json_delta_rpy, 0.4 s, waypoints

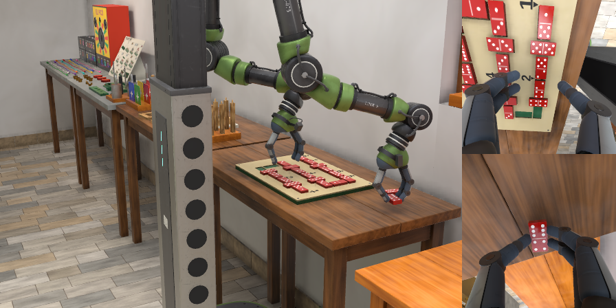R 402 -345 848, 7 -3 -100, 99 -14 7, 23, tips 0 -20 145, 12 20 147, -12 20 147. L 218 -25 896, 1 -3 -100, -100 -8 -1, 60, tips 0 39 146, 12 -38 147, -12 -38 147. Base. Camera -585 -1649 1452, 34 90 -29, 93 -36 -2

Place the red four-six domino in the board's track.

{"right": {"position": {"x": -66.2, "y": 151.6, "z": 26.4}, "rotation": {"roll": 2.0, "pitch": -5.5, "yaw": 4.7}, "grip": 0.06, "thumb": {"thumb_x": 0.0, "thumb_y": 7.7, "thumb_z": -1.9}, "index": {"index_x": 0.0, "index_y": -7.0, "index_z": -2.0}, "middle": {"middle_x": 0.0, "middle_y": -7.0, "middle_z": -2.0}}, "left": {"position": {"x": 29.6, "y": 160.3, "z": 12.7}, "rotation": {"roll": -3.1, "pitch": -11.0, "yaw": -5.2}, "thumb": {"thumb_x": 0.0, "thumb_y": -0.1, "thumb_z": 0.0}, "index": {"index_x": 0.0, "index_y": -0.4, "index_z": 0.0}, "middle": {"middle_x": 0.0, "middle_y": -0.6, "middle_z": 0.0}}, "base": {"forward": -0.1, "left": 0.1, "turn_left": 0.0}}
